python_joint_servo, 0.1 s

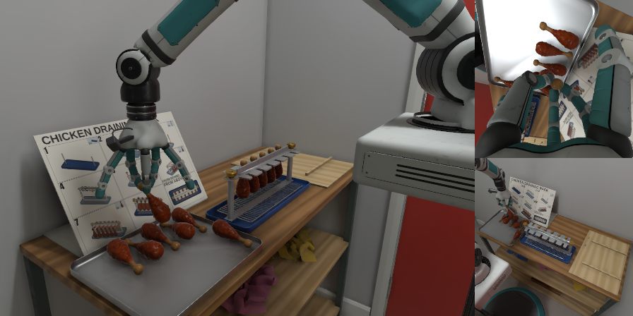R joints -31 44 87 0 48 65, 579 314 947, 0 1 -100, 82 -57 0, 15, tips 0 -15 147, 93 -31 143, 11 14 147, -8 11 145, -93 -31 143. Torso joints 745. Base. Camera 0 747 1234, 57 -76 -30, -79 -61 2
arm.servo_j([-0.541, 0.770, 1.524, 0.007, 0.838, 1.139])
arm.gripper.move(0.015)
arm.move_thumb(0.000, -0.015, 0.147)
arm.move_index(0.093, -0.031, 0.143)
arm.move_middle(0.011, 0.014, 0.147)
arm.move_ring(-0.008, 0.011, 0.145)
arm.move_little(-0.093, -0.031, 0.143)
torso.move(0.745)
base.move(0.000, 0.000, 0.000)

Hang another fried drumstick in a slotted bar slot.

arm.servo_j([-0.489, 0.733, 1.592, -0.001, 0.815, 0.769])
arm.gripper.move(0.000)
arm.move_thumb(0.000, -0.009, 0.144)
arm.move_index(0.094, -0.031, 0.143)
arm.move_middle(0.007, 0.007, 0.143)
arm.move_ring(-0.006, 0.011, 0.145)
